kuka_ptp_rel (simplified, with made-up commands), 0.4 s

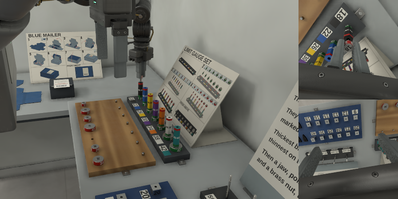R joints 133 27 -89 143 -68 39 -146, 312 -155 386, 0 0 -100, 0 100 0, 110. L joints 97 36 -124 60 -66 19 51, 619 445 124, 0 0 -100, 91 42 0, 17. Torso joints 845. Base. Camera 172 -652 540, 37 83 -41, 92 -40 3

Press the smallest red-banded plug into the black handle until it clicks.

L: PTP_REL {A1 -1.59, A2 -0.25, A3 0.17, A4 -0.75, A5 1.12, A6 -0.45, A7 -0.01}
L: GRIP(0.0)
